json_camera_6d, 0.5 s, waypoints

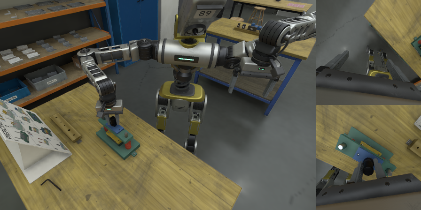R -212 81 841, -1 74 67, -100 4 -6, 31. L 328 -50 640, -1 74 67, -98 -13 13, 110. Base. Camera 776, 1 -74 -67
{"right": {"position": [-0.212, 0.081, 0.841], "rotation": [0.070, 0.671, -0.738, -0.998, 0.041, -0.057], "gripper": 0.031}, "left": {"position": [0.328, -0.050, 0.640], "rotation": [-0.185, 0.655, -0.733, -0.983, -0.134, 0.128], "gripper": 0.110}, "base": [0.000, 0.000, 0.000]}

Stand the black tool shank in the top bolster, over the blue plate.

{"right": {"position": [-0.212, 0.089, 0.848], "rotation": [0.070, 0.671, -0.738, -0.997, 0.042, -0.057], "gripper": 0.021}, "left": {"position": [0.328, -0.050, 0.640], "rotation": [-0.185, 0.655, -0.733, -0.983, -0.134, 0.128], "gripper": 0.110}, "base": [0.000, 0.000, 0.000]}
